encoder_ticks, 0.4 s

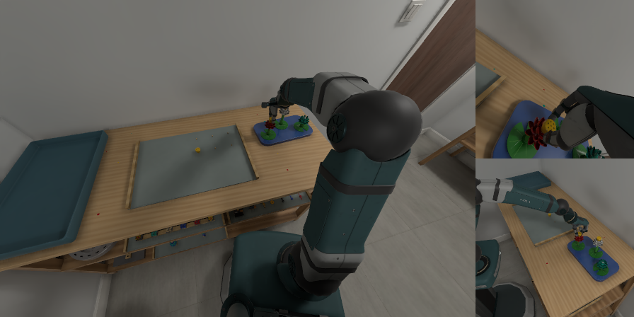R joints -6 18 99 26 0, 641 81 127, 0 0 -100, 99 11 0, 8, tips 11 31 125, 19 62 125, 6 45 70. Torso joints 492. Camera 14 181 615, 60 6 -80, 10 -99 0
1975,2254,3179,2340,2048,8,11,31,125,19,62,125,6,45,70,492

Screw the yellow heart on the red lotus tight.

1976,2254,3179,2340,2048,12,16,27,125,14,66,125,6,45,69,492
